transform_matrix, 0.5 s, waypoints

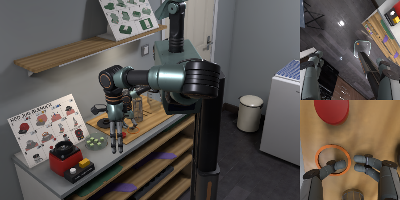R 276 -501 13, 0 0 -100, 83 -56 0, 16, tips 0 -17 129, 12 16 130, -12 16 131. L 314 326 505, 0 0 -100, 0 -100 0, 126, tips 0 75 145, 12 -74 147, -12 -74 147. Base. Camera 268 1301 1158, -7 -88 -46, -100 8 -2
right matrix: 0.560 0.828 -0.001 0.276 0.828 -0.560 0.004 -0.501 0.003 -0.002 -1.000 0.013; gripper: 0.016; thumb: 0.000 -0.017 0.129; index: 0.012 0.016 0.130; middle: -0.012 0.016 0.131
left matrix: 1.000 0.000 -0.002 0.314 0.000 -1.000 0.001 0.326 -0.002 -0.001 -1.000 0.505; gripper: 0.126; thumb: 0.000 0.075 0.145; index: 0.012 -0.074 0.147; middle: -0.012 -0.074 0.147
base: 0.000 0.000 0.000

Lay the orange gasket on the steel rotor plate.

right matrix: 0.560 0.829 0.003 0.277 0.829 -0.560 -0.008 -0.501 -0.005 0.007 -1.000 0.011; gripper: 0.006; thumb: 0.000 -0.012 0.129; index: 0.012 0.010 0.130; middle: -0.012 0.011 0.131
left matrix: 1.000 0.000 -0.001 0.314 0.000 -1.000 0.001 0.326 -0.001 -0.001 -1.000 0.505
